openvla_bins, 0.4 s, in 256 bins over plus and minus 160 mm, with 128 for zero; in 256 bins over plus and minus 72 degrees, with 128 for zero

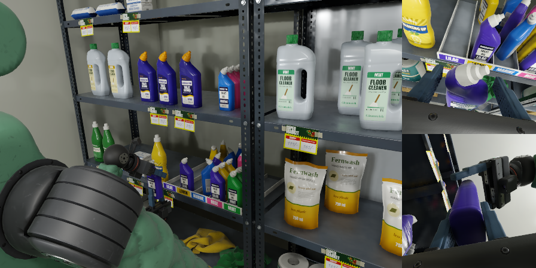R -180 217 1306, -5 -96 -29, -65 25 -72, 36. L -178 152 1296, 55 35 76, 77 14 -62, 77. Base. Camera 642, -6 -96 -29

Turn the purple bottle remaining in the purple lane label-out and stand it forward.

128 128 128 128 127 128 62 128 128 128 128 128 128 85 128 128 128
